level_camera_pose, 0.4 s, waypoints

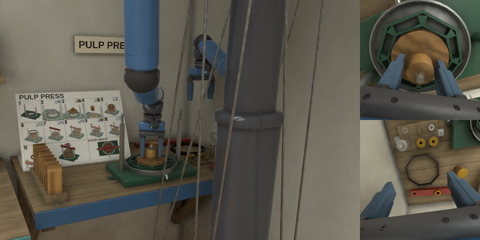R 99 268 1584, 0 100 0, -85 0 -53, 94. L -86 452 1354, 0 100 -1, -100 0 0, 54. Base. Camera 1270, 1 23 97, 100 -5 0
R525567646500600500415500447094 L478613588500600499400500500054 B500500500

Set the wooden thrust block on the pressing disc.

R502589646482598510431495428058 L474598588500600500400500497054
